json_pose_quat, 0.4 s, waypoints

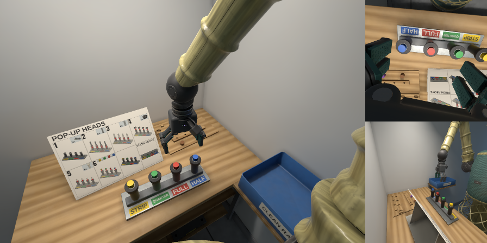R 497 -183 284, 1 0 -100, 11 99 0, 112. Base. Camera 129 -32 712, 72 -30 -63, -38 -93 0
{"arm": {"position": [0.497, -0.183, 0.284], "rotation": [0.003, 0.057, 0.998, -0.002], "gripper": 0.112}, "base": [0.000, 0.000, 0.000]}

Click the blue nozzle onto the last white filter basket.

{"arm": {"position": [0.494, -0.174, 0.289], "rotation": [-0.001, 0.057, 0.998, 0.002]}}
